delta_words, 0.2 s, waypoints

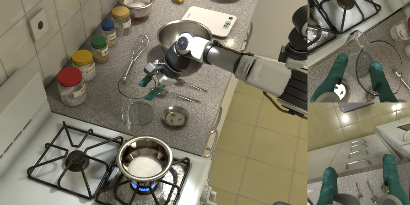R 382 733 804, 0 100 0, -36 0 -93, 72. L -29 762 794, -62 78 -5, -33 -21 92, 34. Camera 939, -1 72 70, 100 1 0

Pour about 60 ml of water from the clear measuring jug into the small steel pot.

R right 0 L left 5 down 23 away 5 tipaway 0 close 6
